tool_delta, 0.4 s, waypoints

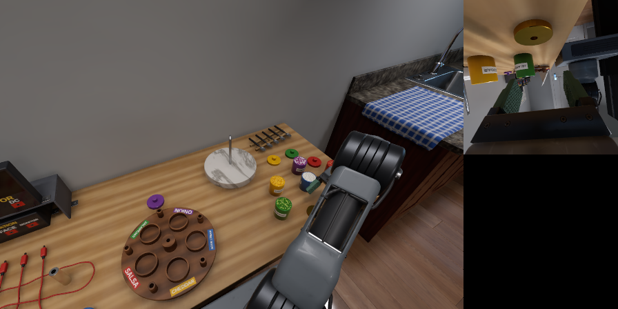R 289 576 433, -72 57 -39, 48 0 -88, 74. Base. Camera 660, 0 66 75, 100 0 0

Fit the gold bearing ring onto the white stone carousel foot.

R553503535 B500500500
